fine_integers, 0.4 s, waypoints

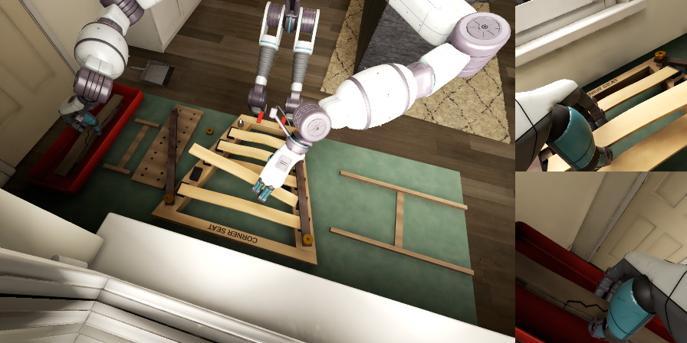R 720 -606 45, 1 -6 -100, -5 -100 6, 35, tips 22 30 154, 34 86 155, 9 86 154. L 808 56 78, -4 -22 -98, -98 21 0, 32, tips 21 -31 153, 33 -83 155, 9 -84 154. Base. Camera 1154 88 789, -47 -7 -88, -21 98 3
71982,-60565,4499,30851,-761,224,3507,2211,3032,15352,3443,8569,15492,887,8588,15412,80764,5620,7802,18660,-23000,2110,3215,2090,-3108,15298,3345,-8334,15469,900,-8393,15381,0,0,0

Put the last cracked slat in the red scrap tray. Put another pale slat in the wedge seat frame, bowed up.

71963,-60592,4451,30845,-767,224,4178,2210,2586,15343,3374,9055,15499,889,9067,15421,80819,5960,7510,19367,-22628,2085,1751,2345,-5566,14600,3184,-6918,15052,842,-7361,15006,-8,-7,-2
